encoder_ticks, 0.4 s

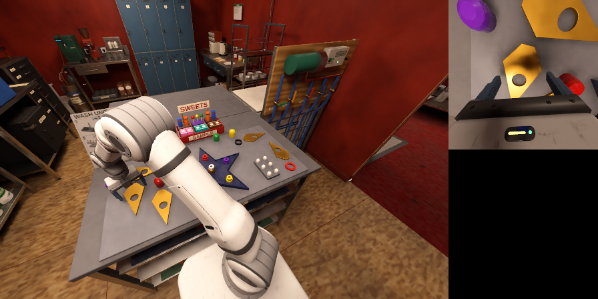R joints -35 35 97 -1 48 16, 521 323 928, 1 0 -100, 34 -94 1, 98. Torso joints 492. Base. Camera -2 114 1529, 66 -32 -68, -44 -90 0
1647,2445,3149,2041,2595,2225,98,492,0,0,2048

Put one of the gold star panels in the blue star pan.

1647,2449,3148,2041,2591,2225,98,492,0,0,2048
